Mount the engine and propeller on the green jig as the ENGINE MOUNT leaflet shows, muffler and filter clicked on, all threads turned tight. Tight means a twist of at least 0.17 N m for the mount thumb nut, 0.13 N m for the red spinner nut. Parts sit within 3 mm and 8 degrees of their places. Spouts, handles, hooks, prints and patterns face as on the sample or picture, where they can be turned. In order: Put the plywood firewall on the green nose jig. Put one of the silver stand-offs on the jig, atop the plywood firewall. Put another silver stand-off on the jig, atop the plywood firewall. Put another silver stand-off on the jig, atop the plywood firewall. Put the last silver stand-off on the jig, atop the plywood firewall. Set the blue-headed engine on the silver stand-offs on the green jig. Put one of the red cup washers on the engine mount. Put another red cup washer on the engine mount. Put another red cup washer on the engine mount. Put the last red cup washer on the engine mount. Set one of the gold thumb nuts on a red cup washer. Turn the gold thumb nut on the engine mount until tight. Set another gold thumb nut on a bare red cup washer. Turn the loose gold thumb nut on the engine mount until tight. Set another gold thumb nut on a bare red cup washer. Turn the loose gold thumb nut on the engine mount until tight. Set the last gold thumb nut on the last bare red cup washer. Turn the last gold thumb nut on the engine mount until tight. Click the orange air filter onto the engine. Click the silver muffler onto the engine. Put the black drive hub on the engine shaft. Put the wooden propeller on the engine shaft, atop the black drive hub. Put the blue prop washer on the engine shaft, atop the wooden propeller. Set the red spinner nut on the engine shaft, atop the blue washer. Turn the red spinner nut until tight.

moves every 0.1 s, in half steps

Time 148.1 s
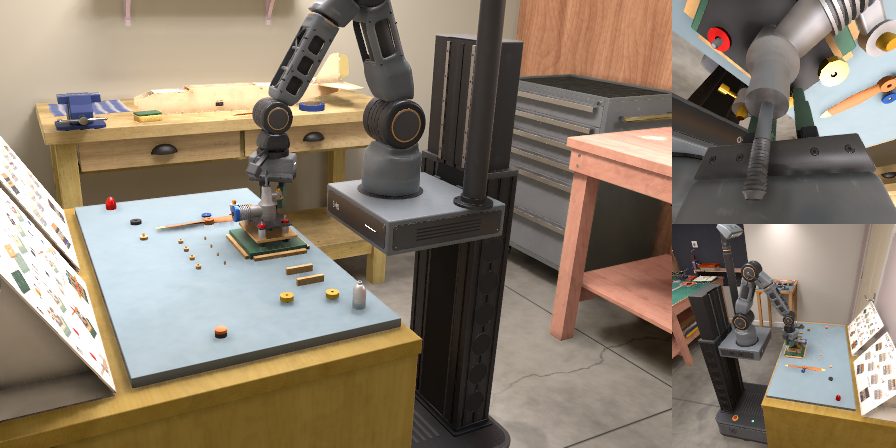C520 R469616595500600500401500516024e516499619

R503500500500536500500
hold
hold
R500500500500518500500
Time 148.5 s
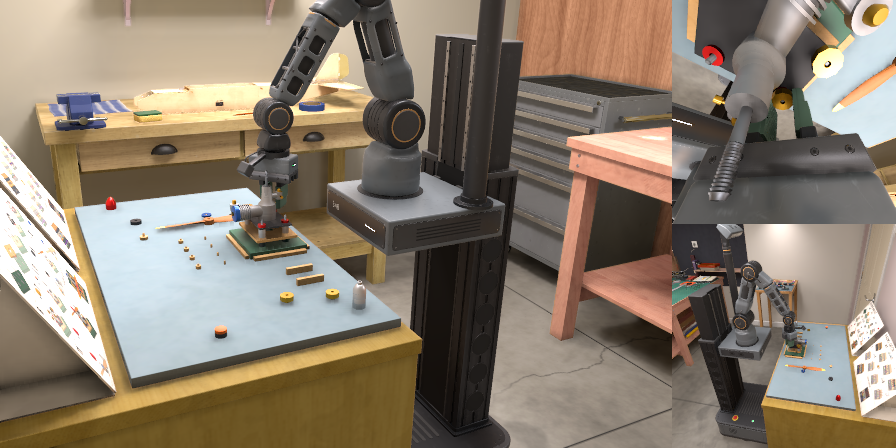C520 R470616595500600499405501532022e516498619

R503500500500536500500
R501500499500528500500
hold
hold
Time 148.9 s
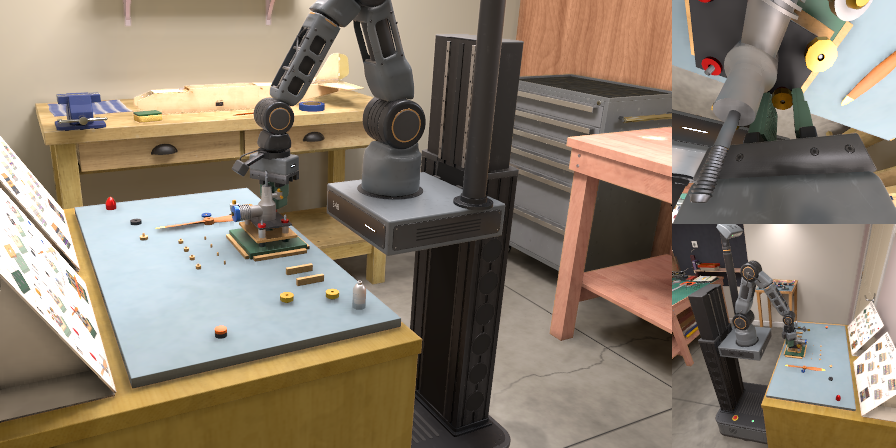C520 R470616595500600500411501546022e516498619

R500500500500504500510
R500500500500504500509
hold
hold
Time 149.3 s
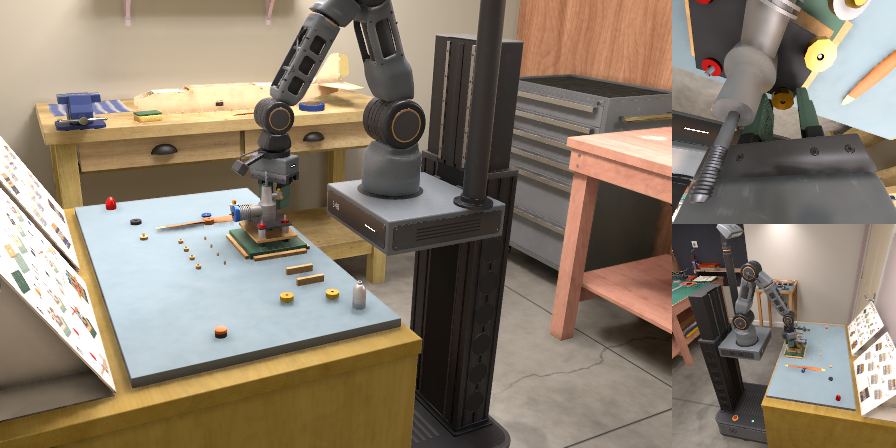C520 R470616595500600500412501548032e516498619

R500498500
R500488500500500500500
R500472500
R500448500500496500500
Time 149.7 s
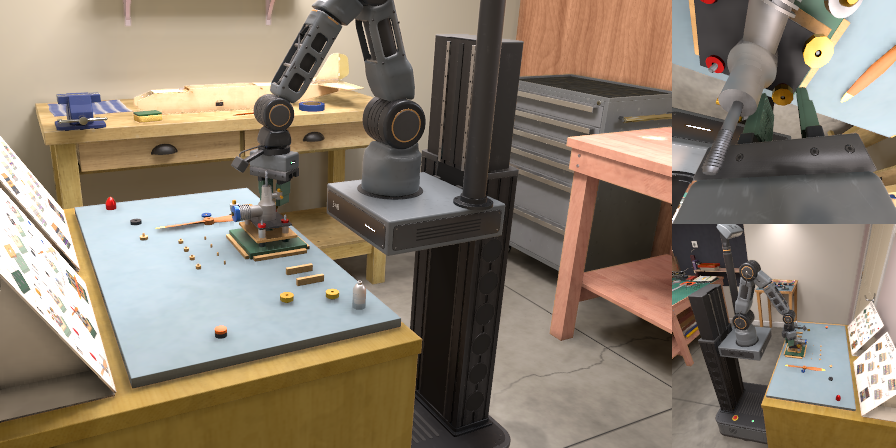C520 R470613595500600500412501548031e519498620

R499426499499492501500
R500410492499486501500
R501404479499480501507
R502420449497470500500
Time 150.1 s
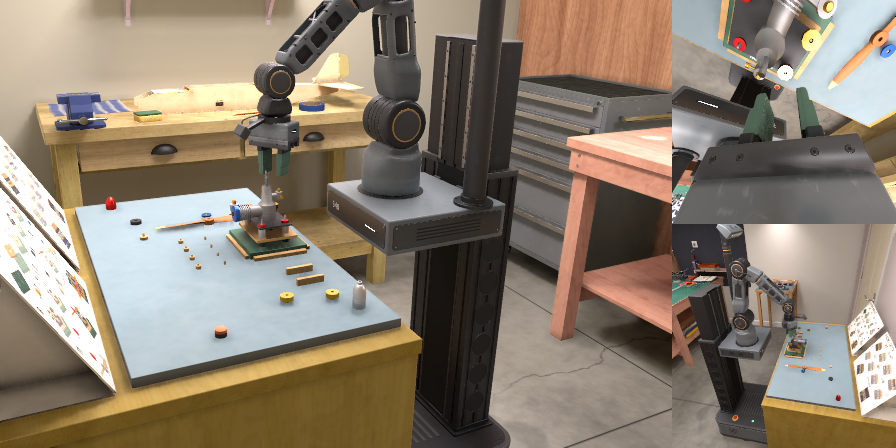C520 R470594592499600498408500538031e532495626

R503446422497460500500
R504474404497452500500
R508496397494448500500
R509510392493446499500
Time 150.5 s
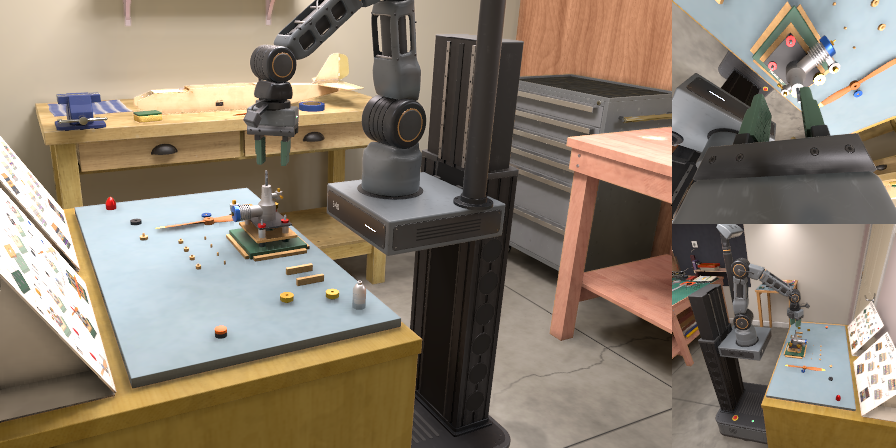C520 R472586573500600495400500506038e530496623

R509514389493442499500
R511516391493440499500
R512516392493438499500
R514514394491438497500
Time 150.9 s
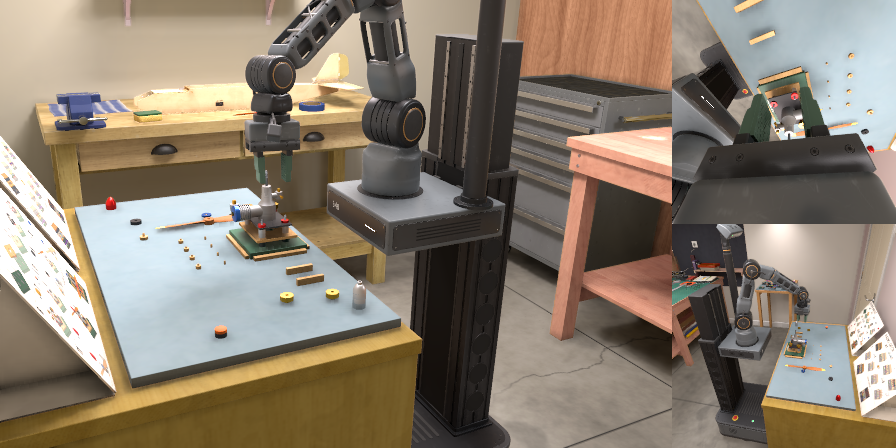C520 R475589550504600492408500462038e522499611

R514516394493440496500
R515518395494442497500
R515524398496446496500
R514540405496450496500
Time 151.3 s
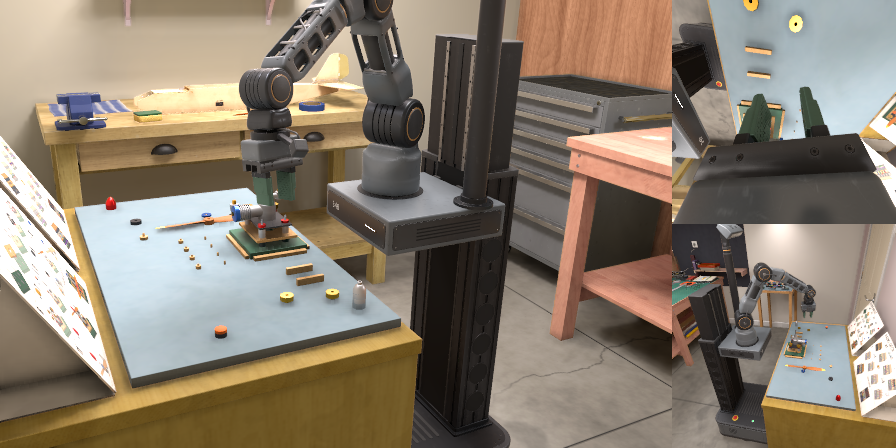C520 R479593527511599491432501426038e515506596

R511562419496454496500
R507584443496464496500
R505598469497474497500
R501598487499484499500
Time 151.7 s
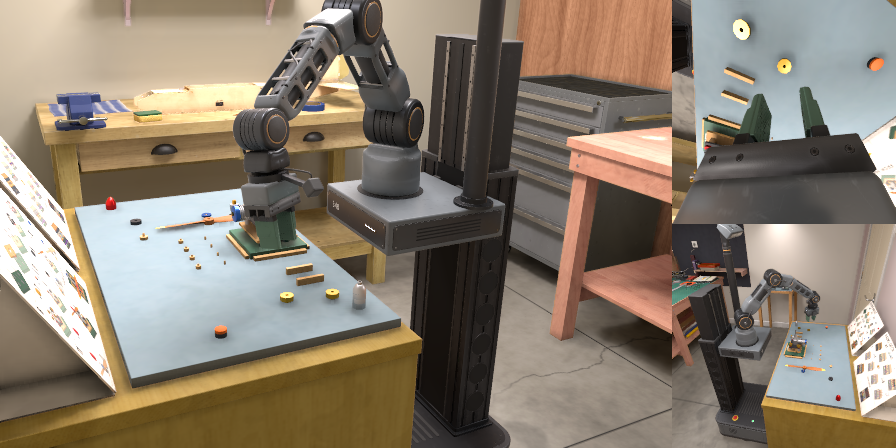C520 R481609515516598493455500411038e510516582

R500590497499490499500
R500564500499494499500
R500538503
R500518503499498501500
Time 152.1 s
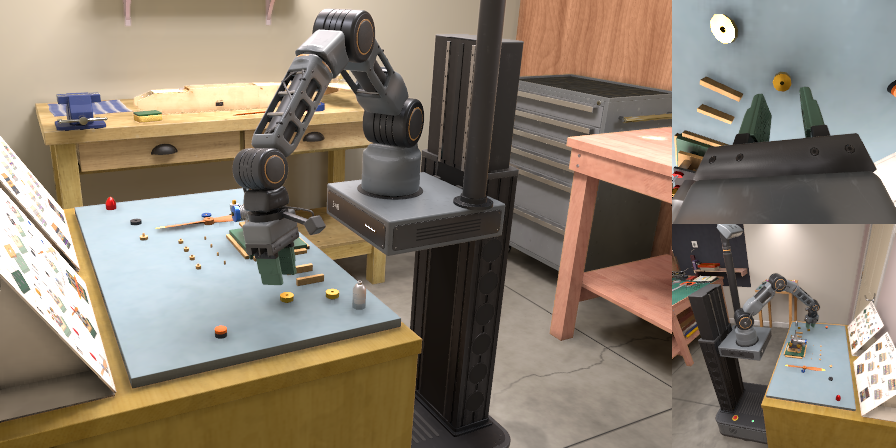C520 R481623514517598493460501408038e507523577

hold
R500500500
hold
hold
R500508500
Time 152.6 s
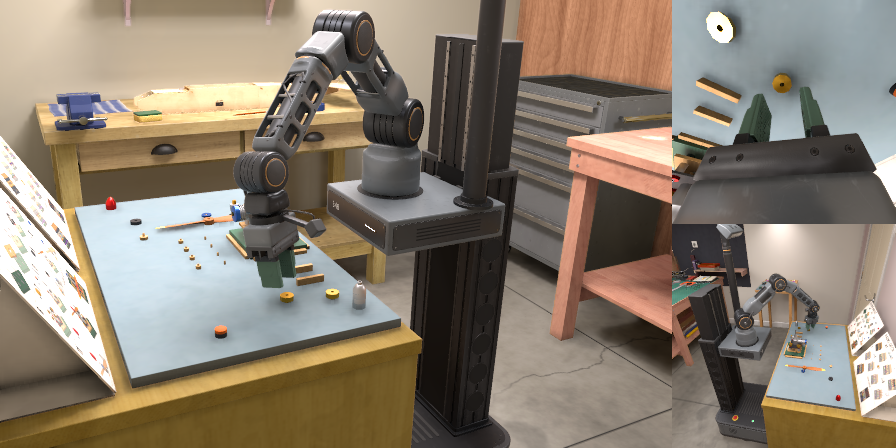C520 R481624514516598493460500408038e507523577

R500518500
R500528500
R500532500
R500526500
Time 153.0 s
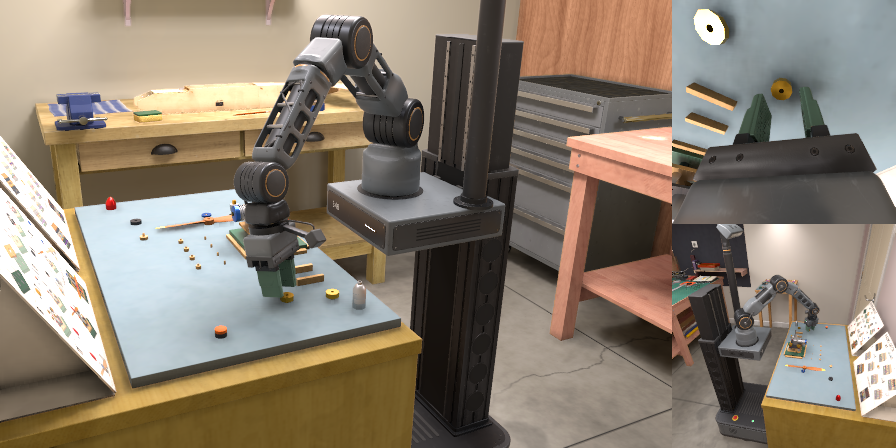C520 R481630514517598493460500408038e506526575

R500518500
hold
hold
R500500500500500500462
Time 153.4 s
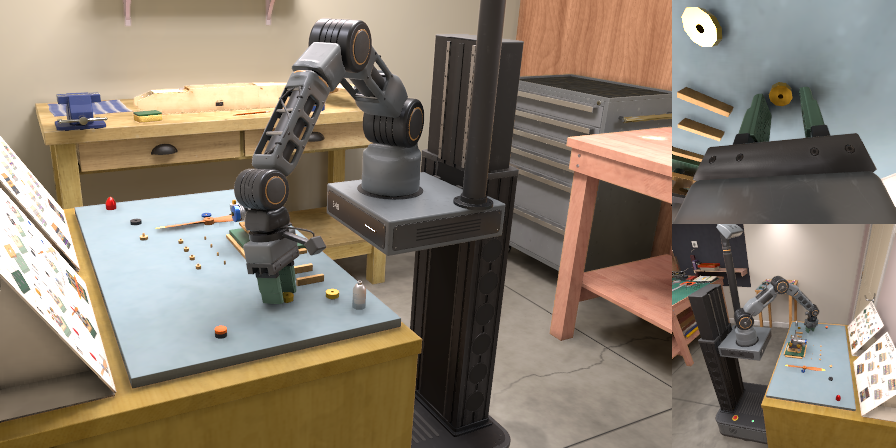C520 R481632514516598493460500408038e505527574

hold
hold
hold
hold
hold
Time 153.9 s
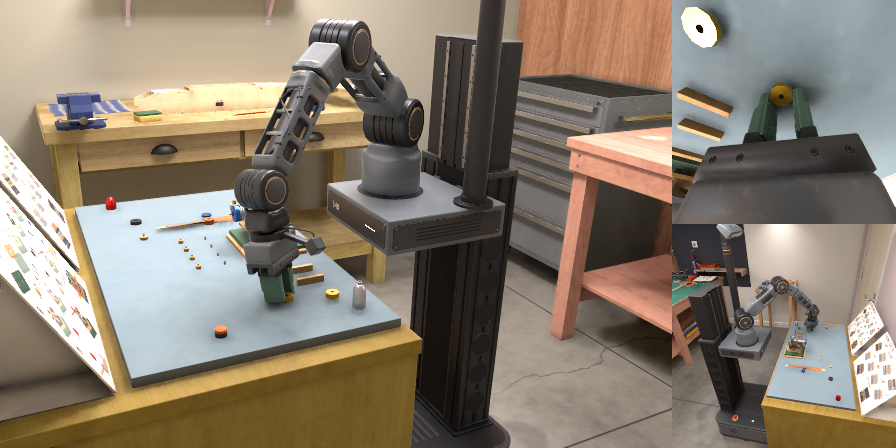C520 R481632514516598493460500408023e505527574

hold
hold
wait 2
R501488501500498500500
R500474506500496500500
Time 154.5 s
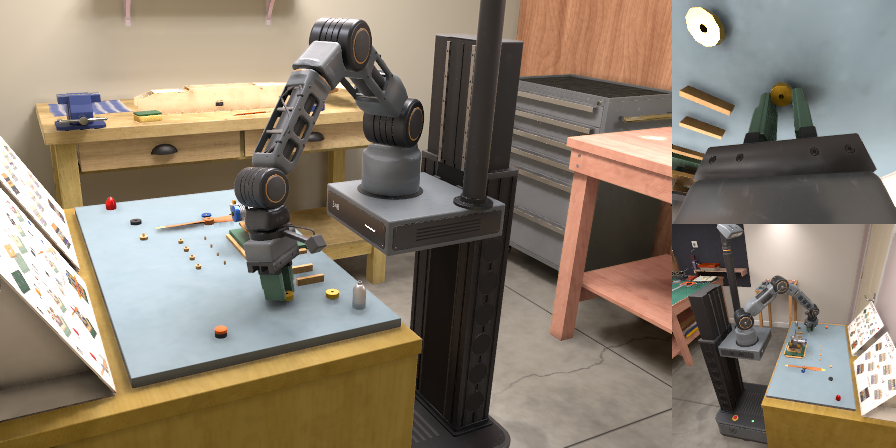C520 R482630514517598493461500408022e505527574

R498454520500486500500
R492442537500472500500
R488446553501452499500
R488462561501436499500
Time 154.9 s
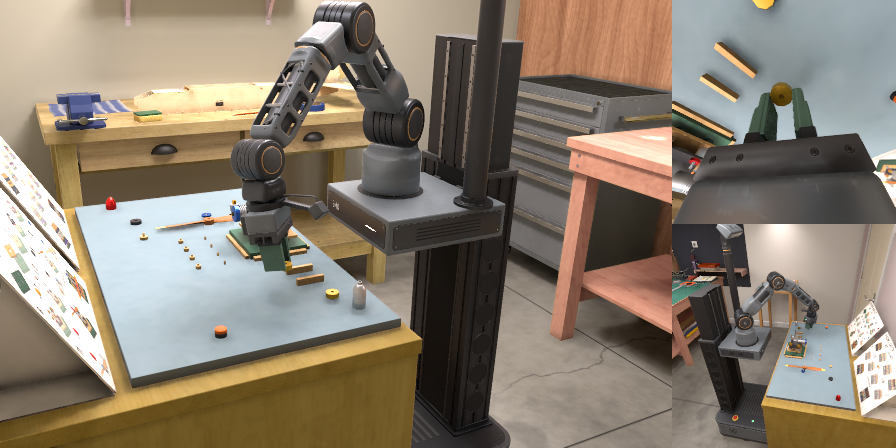C520 R480619523518598497487500401022e507519581

R487476562500430500500
R486482561501428501500
R484486560503426500500
R483488558501426499500
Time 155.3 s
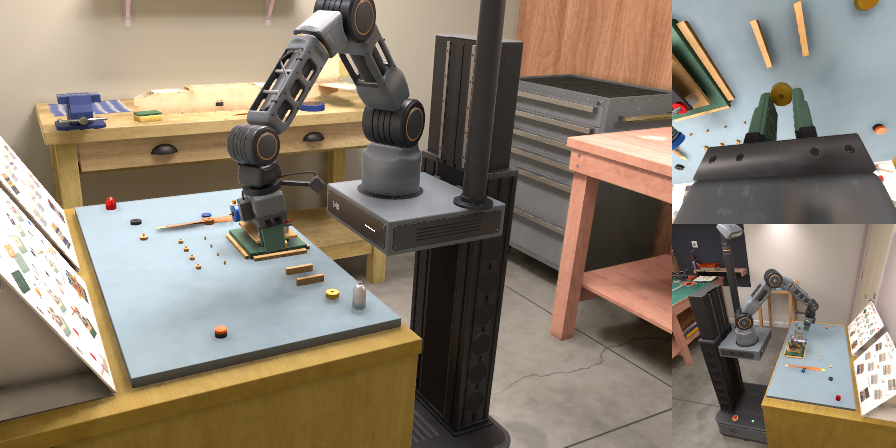C520 R476616536517598507541500409022e507514587

R481488560500428500500
R480486561500428500500
R476484568500428500500
R472482575501430501500
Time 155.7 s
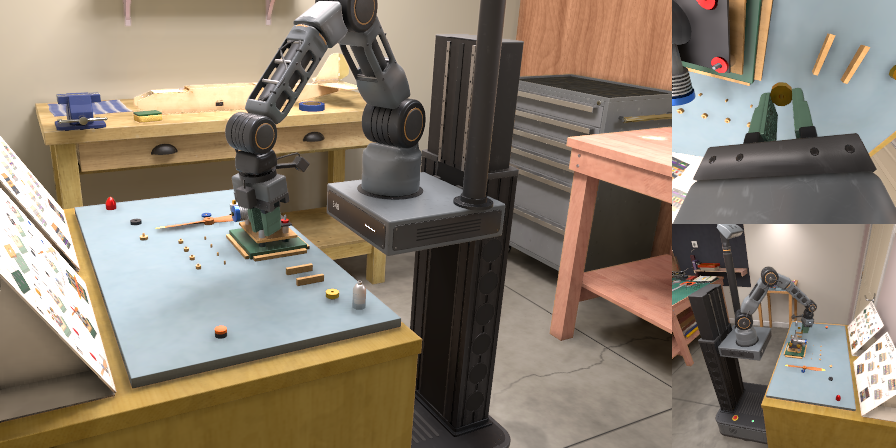C520 R471612551511598514582499443022e508510593

R472482578501442501500
R476486574500458500500
R481496554500476500500
R489504531501490501500
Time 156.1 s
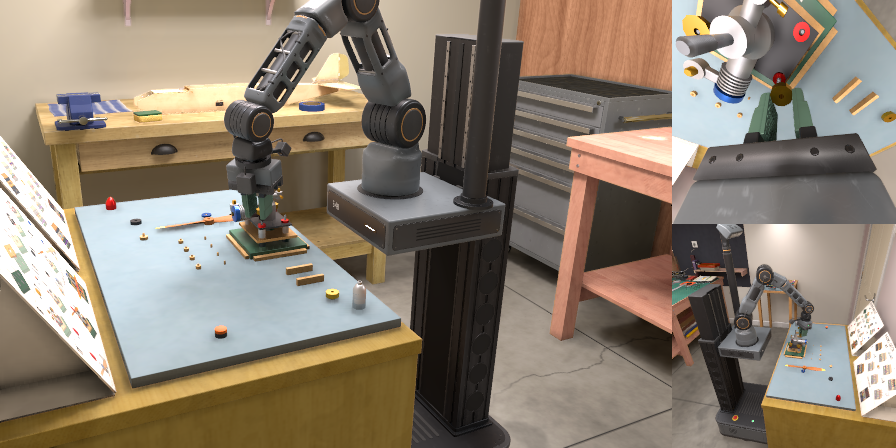C520 R466610564506599516595499467022e509506601

R496504513
hold
hold
hold
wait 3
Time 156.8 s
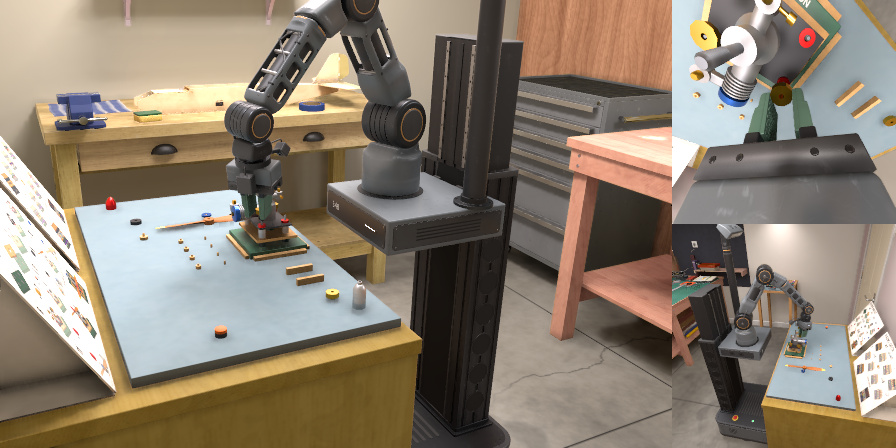C520 R465611565506598517595500468022e509505602

R500506500
R500510500
R500512500
R500510500
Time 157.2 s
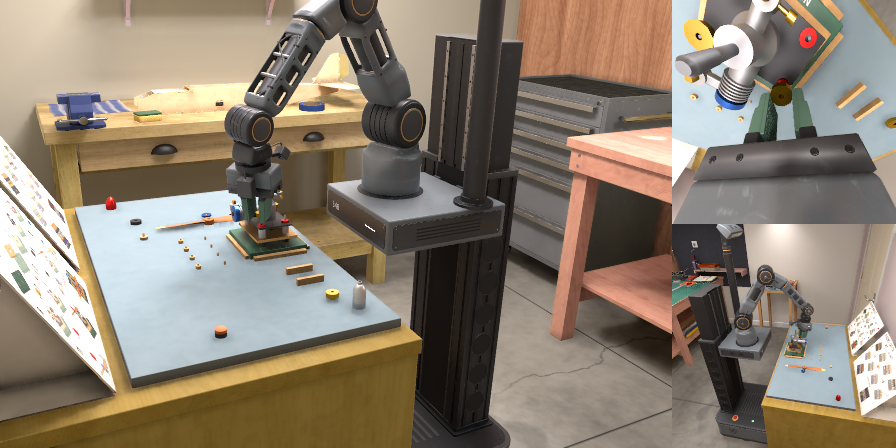C520 R465613565506598516595500468022e508506601

R500508500
R500508500
R500512500
R500512500
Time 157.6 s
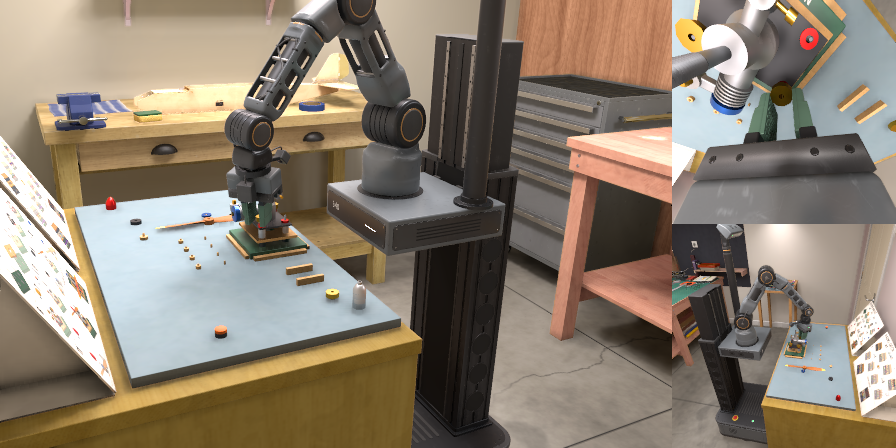C520 R465615565506598517595500468022e507507600

R500508500
R500504500500500500500
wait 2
R500504500500500500510
R500504500500500500509
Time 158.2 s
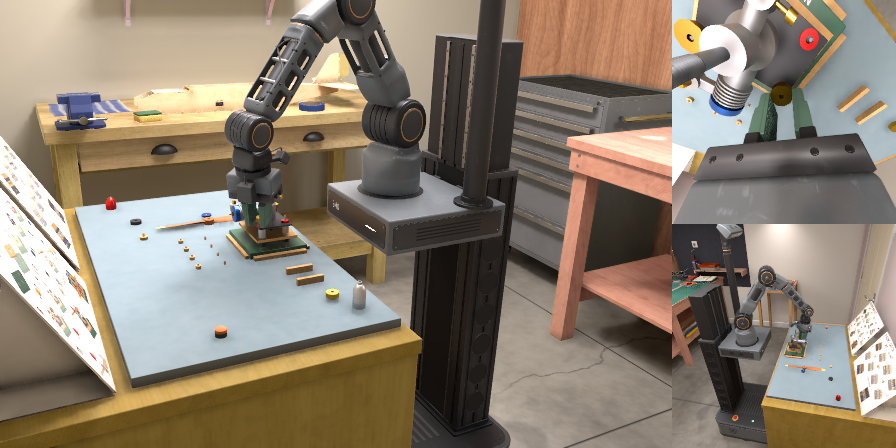C520 R465615565506598517595500468023e507507600

hold
hold
R500494500
R501482499
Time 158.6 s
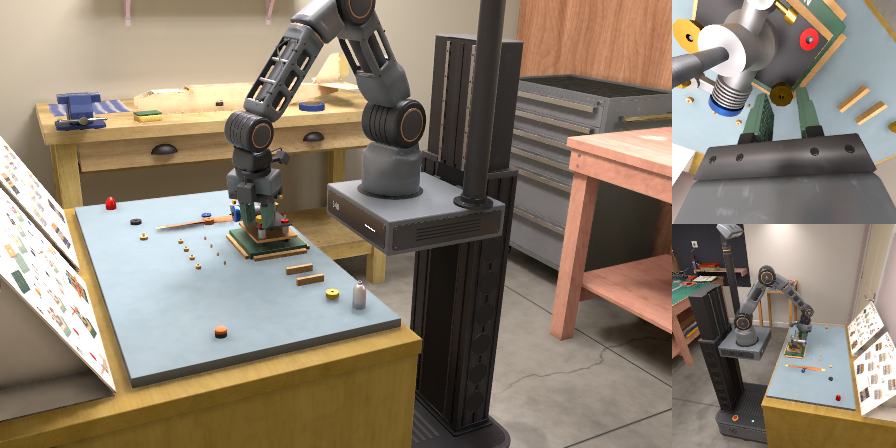C520 R465615565506598517595500468031e507507600

R516474501494510503500
R540470502486528506500
R554484505482540507500
R555512503482542510500
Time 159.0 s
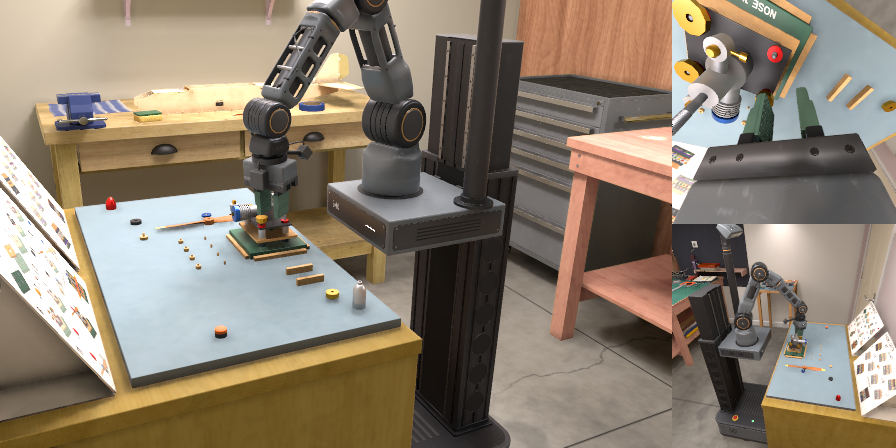C520 R474611566504600505585500448031e514502606

R541530503486534509500
R521528504493518504500
R503520503497506500500
R492510503
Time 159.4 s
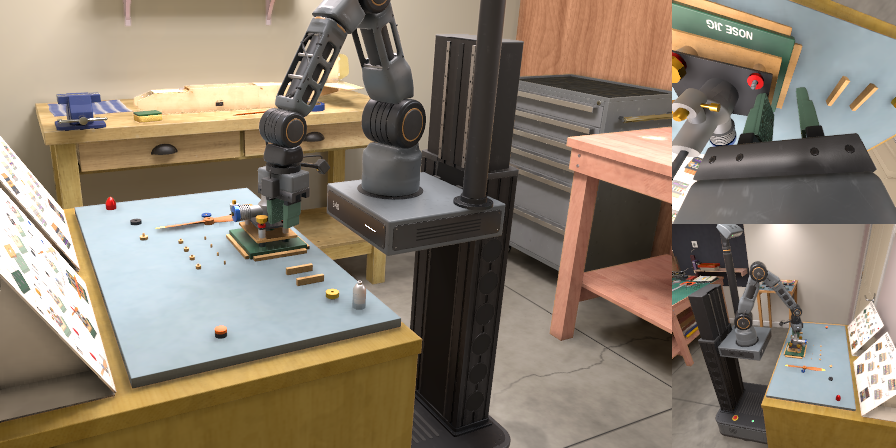C520 R478616566501600500578499438031e516501607

R482502496500500500500
R473500479
R465500464
R461500460
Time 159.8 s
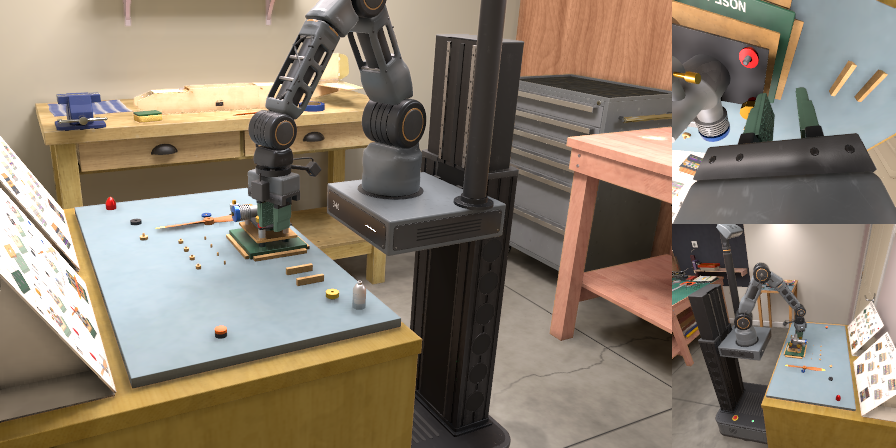C520 R473616561501600500578499438030e512503604

R475500471
R497500489
R524500515
R546498544
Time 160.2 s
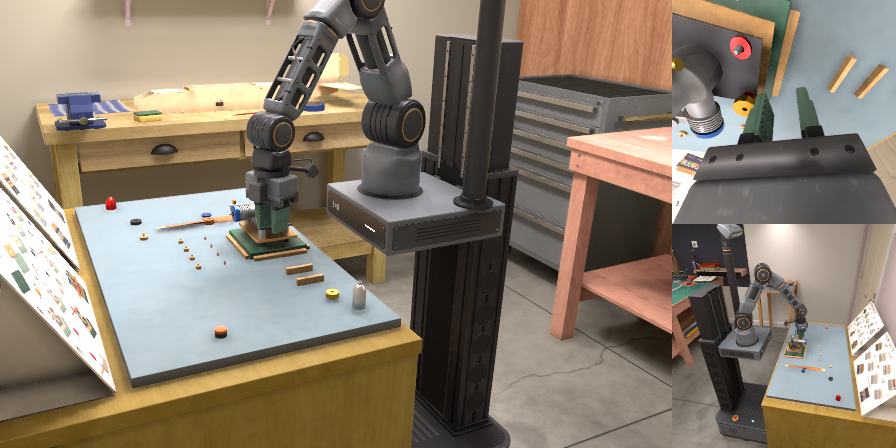C520 R474616561501600500578500438031e512504602

R539498549
R510500530
R486502500
R474500478
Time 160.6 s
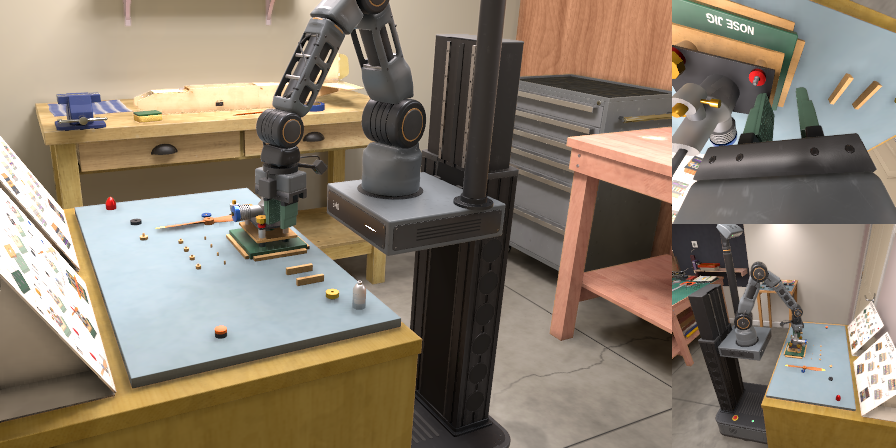C520 R476616565501600500578499438031e515502606

R464500465
R461500460
R475500471
R497500489
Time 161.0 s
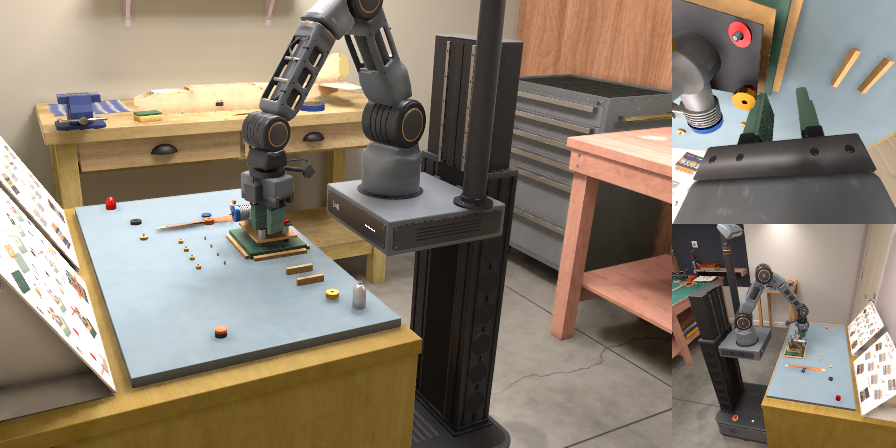C520 R471616559501600500578499438031e511505602

R523500514
R545500543
R539498549
R512500531
